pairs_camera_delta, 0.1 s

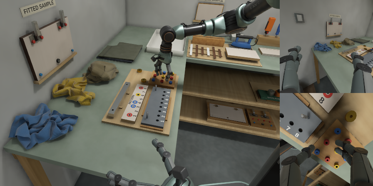R 129 -100 1067, -3 80 60, -52 -52 68, 54, tips 0 -40 146, 12 31 147, -12 31 147. L -7 163 459, -72 -38 59, 70 -37 61, 126, tips 0 75 145, 12 -74 147, -12 -74 147. Base. Camera 635, 3 -80 -60

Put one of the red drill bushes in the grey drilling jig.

R: position x=+0 y=+2 z=+2 rotation rx=+0.1 ry=+0.0 rz=+0.0 grip=-10 thumb thumb_x=+0 thumb_y=+8 thumb_z=+0 index index_x=+0 index_y=-1 index_z=+0 middle middle_x=+0 middle_y=-1 middle_z=+0 | L: position x=+0 y=+0 z=+0 rotation rx=+0.1 ry=+0.0 rz=+0.1
